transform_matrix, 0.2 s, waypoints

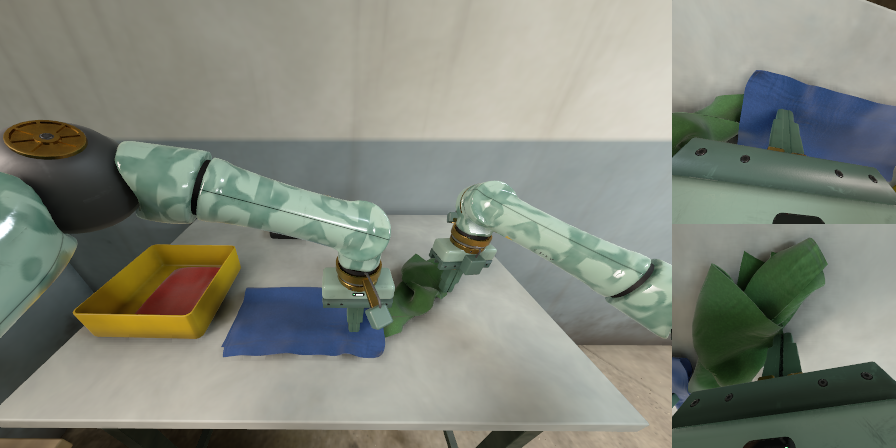R 588 -253 854, 1 7 -100, 14 -99 -7, 2. L 485 -34 865, 0 1 -100, 0 100 1, 0. Base. Head 0 32. Camera 226 0 1242, 85 0 -52, 0 -100 0
right matrix: 0.990 0.138 0.006 0.588 0.138 -0.988 0.068 -0.253 0.015 -0.067 -0.998 0.854; gripper: 0.002
left matrix: -1.000 -0.005 -0.001 0.485 -0.005 1.000 0.006 -0.034 0.001 0.006 -1.000 0.865; gripper: 0.000
base: 0.000 0.000 0.000
head: 0.000 0.551

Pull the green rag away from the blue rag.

right matrix: 0.990 0.140 0.002 0.588 0.140 -0.988 0.066 -0.252 0.011 -0.065 -0.998 0.851; gripper: 0.004
left matrix: -1.000 -0.004 -0.002 0.485 -0.004 1.000 0.006 -0.034 0.002 0.006 -1.000 0.864
head: -0.002 0.551
